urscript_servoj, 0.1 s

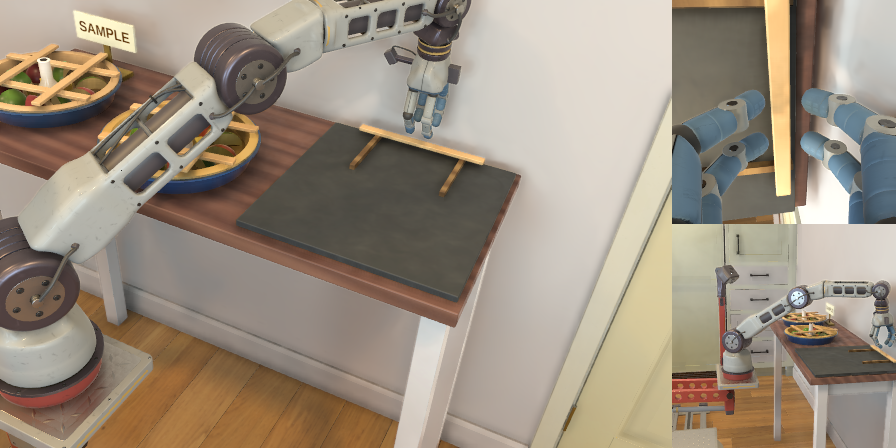R joints 32 49 38 4 87 -32, 965 -376 75, 12 0 -99, 99 1 12, 26, tips 18 -21 147, 18 21 147, -18 21 147, -18 -21 147. Torso joints 199. Base. Camera -177 -669 683, 75 30 -60, 42 -91 7
servoj([0.5511, 0.8565, 0.6695, 0.0680, 1.5113, -0.5622])
rq_move(203)
set_thumb([0.018, -0.021, 0.147])
set_index([0.018, 0.021, 0.147])
set_middle([-0.018, 0.021, 0.147])
set_ring([-0.018, -0.021, 0.147])
set_torso([0.199])
set_base([0.000, 0.000, 0.0000])

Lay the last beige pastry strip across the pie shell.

servoj([0.5515, 0.8525, 0.6788, 0.0672, 1.5048, -0.5614])
set_thumb([0.018, -0.020, 0.147])
set_base([0.000, 0.000, -0.0003])
